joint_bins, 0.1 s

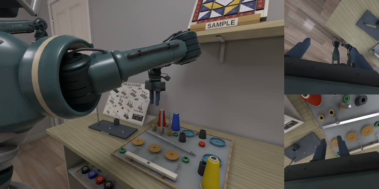R joints 116 54 -123 86 -74 79 64, 506 -350 1006, 0 1 -100, -60 -80 -1, 30. L joints 136 41 -118 72 -60 104 -154, 494 308 1231, 0 0 -100, 0 -100 0, 110. Torso joints 411. Base. Camera -224 -430 1217, 96 20 -22, 20 -98 -1

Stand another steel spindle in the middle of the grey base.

124 129 129 120 128 128 109 70 128 128 128 128 128 128 128 255 128 128 128 128
